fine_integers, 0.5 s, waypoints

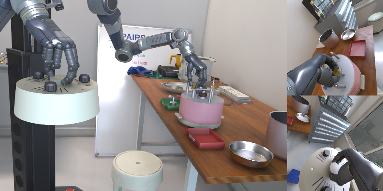R 408 -268 306, 0 0 -100, 99 15 0, 32, tips 14 23 124, 23 70 125, 6 71 125, -10 43 56, -22 42 51. L 444 456 187, -1 0 -100, -100 1 1, 15, tips 15 -32 124, 23 -62 125, 6 -62 126, -10 -42 57, -22 -41 51. Base. Camera 927 -674 460, -53 80 -28, 81 58 9
40807,-26784,30590,-20523,-23756,22,3180,1403,2345,12396,2306,6955,12507,579,7095,12518,-998,4296,5574,-2177,4158,5085,44448,45565,18723,22038,-22331,-62,1506,1490,-3210,12413,2334,-6204,12524,608,-6227,12572,-966,-4182,5668,-2161,-4104,5148,0,0,0

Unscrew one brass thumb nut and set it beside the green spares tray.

40846,-26743,30594,-20670,-23604,-14,1725,1687,4953,11601,2222,5578,12124,612,5757,12050,-1038,4257,5573,-2108,4070,5159,44448,45565,18723,30516,-7533,-58,100,1643,-4467,12050,2284,-5697,12376,576,-5424,12261,-972,-4174,5686,-2126,-4102,5131,-2,-1,-4
